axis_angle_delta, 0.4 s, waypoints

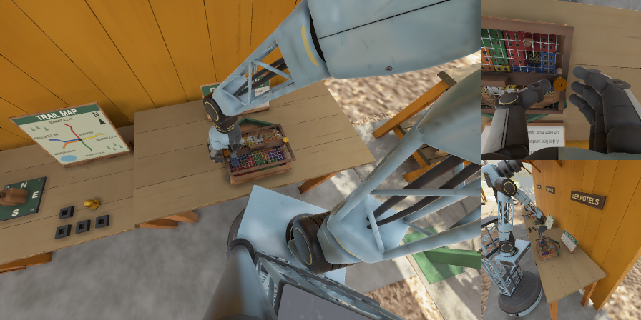R 275 389 150, -3 4 -100, -59 81 5, 38, tips 0 -32 176, 30 30 178, 0 30 178, -30 29 178. Base. Camera -3 224 760, 39 14 -91, 34 -94 0

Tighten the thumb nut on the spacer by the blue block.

position: 0.0 0.0 -0.2; rotation: -0.01 0.00 1.00 40.3; gripper: 3.6; thumb: 0.0 0.1 0.0; index: 0.0 -0.1 0.0; middle: 0.0 -0.1 0.0; ring: 0.0 0.0 0.0
